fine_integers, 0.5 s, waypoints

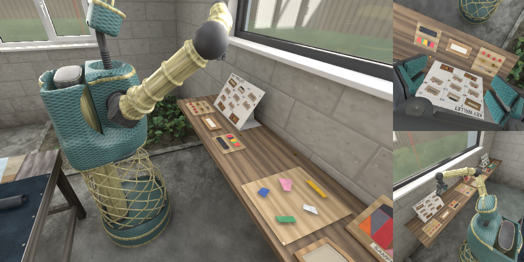R 629 -96 467, 0 0 -100, 0 100 0, 112. Base. Camera 33 -1069 733, 36 74 -57, 90 -43 1
62886,-9587,46742,5,-31410,-14,11192,0,0,0

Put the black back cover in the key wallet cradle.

61444,-20815,31693,-584,-31461,-27,10616,17,0,7
